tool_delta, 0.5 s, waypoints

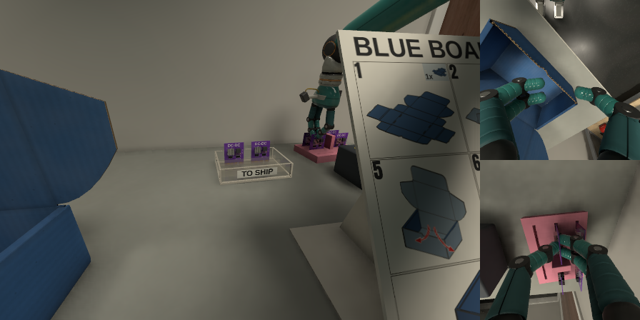R 251 145 588, -1 99 12, -27 -12 96, 0, tips 0 -8 145, 12 5 146, -12 6 146. L -323 73 -13, 0 100 0, -61 0 -79, 40, tips 0 29 130, 12 -28 130, -12 -28 130. Base. Head -51 22. Camera 1069, 0 37 93, 100 0 0

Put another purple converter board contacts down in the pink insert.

R500499506500500500503t500496500i500504500m500504500 L500500500500500500499t500500500i500499500m500500499 B500500500
